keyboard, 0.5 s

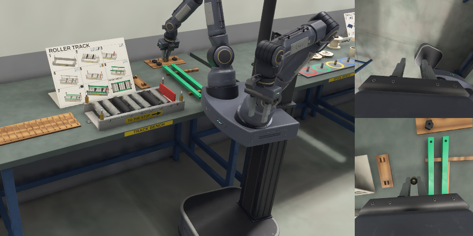R -18 831 2156, -15 95 27, 87 0 50, 17. L 311 649 1190, 0 100 0, -68 0 73, 43. Base. Camera 981, 3 49 87, 100 -6 0

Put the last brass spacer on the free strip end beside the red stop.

R> a1 r11 s120 q1 x17
